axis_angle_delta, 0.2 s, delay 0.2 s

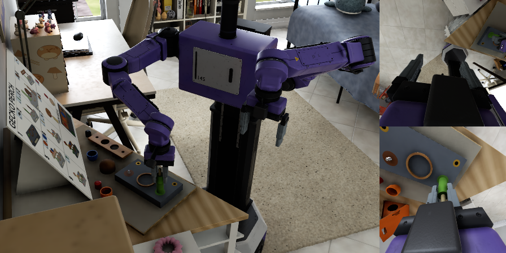R 545 6 103, -1 0 -100, -46 89 0, 24. L 491 310 367, -3 0 -100, -1 -100 0, 94. Base. Camera 1390 582 1006, -72 -40 -56, -51 86 3

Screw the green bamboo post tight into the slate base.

right position: 0.0 0.1 0.1; rotation: 0.00 0.00 -1.00 55.8; gripper: 1.2
left position: 0.1 0.0 -0.1
base: 0.0 0.0 0.0
